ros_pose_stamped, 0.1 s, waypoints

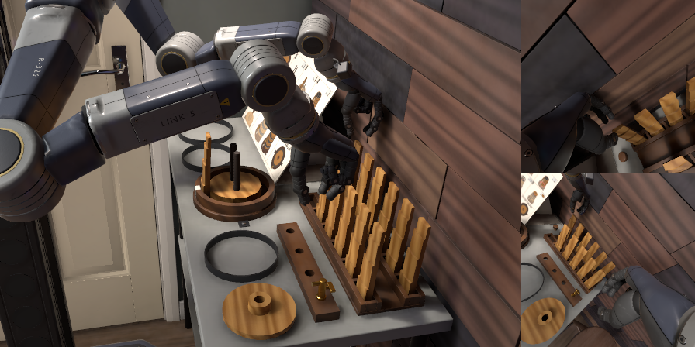R 398 -372 274, 0 0 -100, 94 34 0, 26, tips 15 26 124, 24 67 125, 6 67 125, -10 40 66, -21 39 59. L 621 -16 194, 0 0 -100, -100 1 0, 24, tips 15 -27 124, 24 -67 126, 6 -66 126, -10 -40 66, -21 -39 59. Base. Camera 149 -1027 703, 21 84 -50, 97 -23 3
right_pose: {position: {x: 0.3984, y: -0.3716, z: 0.2737}, orientation: {x: -0.576, y: -0.818, z: 0.000, w: 0.000}}
right_gripper: {position: 0.0256}
right_thumb: {thumb_x: 0.0149, thumb_y: 0.0265, thumb_z: 0.1242}
right_index: {index_x: 0.0241, index_y: 0.0667, index_z: 0.1252}
right_middle: {middle_x: 0.0059, middle_y: 0.0674, middle_z: 0.1249}
right_ring: {ring_x: -0.0095, ring_y: 0.0399, ring_z: 0.0661}
right_little: {little_x: -0.0211, little_y: 0.0388, little_z: 0.0595}
left_pose: {position: {x: 0.6209, y: -0.0158, z: 0.1938}, orientation: {x: -0.704, y: 0.710, z: 0.000, w: 0.000}}
left_gripper: {position: 0.0243}
left_thumb: {thumb_x: 0.0146, thumb_y: -0.0271, thumb_z: 0.1245}
left_index: {index_x: 0.0239, index_y: -0.0665, index_z: 0.1257}
left_middle: {middle_x: 0.0060, middle_y: -0.0661, middle_z: 0.1255}
left_ring: {ring_x: -0.0098, ring_y: -0.0402, ring_z: 0.0657}
left_little: {little_x: -0.0210, little_y: -0.0395, little_z: 0.0593}
base: {forward: 0.0000, left: 0.0000, turn_left: 0.000}

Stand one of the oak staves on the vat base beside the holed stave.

right_pose: {position: {x: 0.3982, y: -0.3715, z: 0.2737}, orientation: {x: -0.580, y: -0.815, z: -0.003, w: -0.002}}
right_gripper: {position: 0.0248}
right_thumb: {thumb_x: 0.0150, thumb_y: 0.0268, thumb_z: 0.1242}
right_ring: {ring_x: -0.0096, ring_y: 0.0398, ring_z: 0.0659}
right_little: {little_x: -0.0217, little_y: 0.0397, little_z: 0.0590}
left_pose: {position: {x: 0.6228, y: -0.0169, z: 0.1829}, orientation: {x: -0.707, y: 0.707, z: -0.011, w: -0.001}}
left_gripper: {position: 0.0241}
left_thumb: {thumb_x: 0.0147, thumb_y: -0.0269, thumb_z: 0.1245}
left_ring: {ring_x: -0.0099, ring_y: -0.0410, ring_z: 0.0642}
left_little: {little_x: -0.0215, little_y: -0.0396, little_z: 0.0587}
base: {forward: 0.0008, left: -0.0002, turn_left: 0.000}
